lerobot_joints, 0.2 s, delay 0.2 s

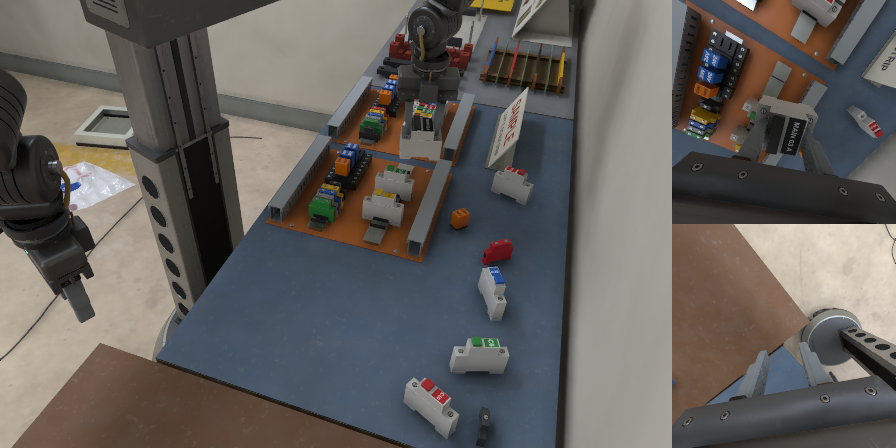R joints 94 80 -120 130 -69 -16 -126, 301 -459 174, 0 0 -100, -99 13 0, 42. L joints 94 30 -125 124 -60 -15 -56, 397 226 157, 1 0 -100, 82 57 1, 44. Torso joints 920. Base. Camera 855 -594 712, -48 58 -66, 77 64 1
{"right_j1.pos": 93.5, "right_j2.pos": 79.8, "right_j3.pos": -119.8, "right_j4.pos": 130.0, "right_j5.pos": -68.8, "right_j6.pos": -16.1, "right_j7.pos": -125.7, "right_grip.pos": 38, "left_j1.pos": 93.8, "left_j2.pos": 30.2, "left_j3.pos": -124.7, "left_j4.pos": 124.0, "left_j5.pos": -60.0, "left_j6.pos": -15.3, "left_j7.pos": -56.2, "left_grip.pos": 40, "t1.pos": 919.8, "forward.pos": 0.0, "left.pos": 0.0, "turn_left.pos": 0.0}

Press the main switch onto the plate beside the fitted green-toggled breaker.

{"right_j1.pos": 93.6, "right_j2.pos": 79.7, "right_j3.pos": -119.8, "right_j4.pos": 130.3, "right_j5.pos": -69.0, "right_j6.pos": -16.2, "right_j7.pos": -125.4, "right_grip.pos": 38, "left_j1.pos": 84.4, "left_j2.pos": 30.2, "left_j3.pos": -125.0, "left_j4.pos": 124.0, "left_j5.pos": -59.6, "left_j6.pos": -24.3, "left_j7.pos": -71.3, "left_grip.pos": 29, "t1.pos": 919.5, "forward.pos": -0.1, "left.pos": 0.0, "turn_left.pos": 0.0}
